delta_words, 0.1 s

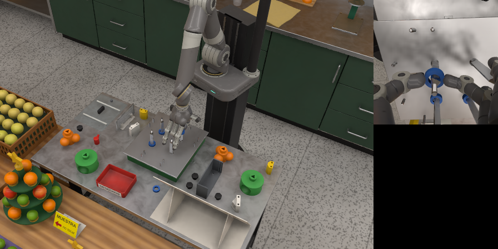R 27 1436 1334, 0 100 0, -55 0 -83, 29, tips 0 -29 158, 30 100 174, 0 23 160, -30 101 173. Base. Camera 1572, 3 72 70, 100 -4 0

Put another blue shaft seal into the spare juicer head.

R down 26 tipnear 1 tipleft 1 close 15t500503499i500501500m500496498r500500500 B500500500
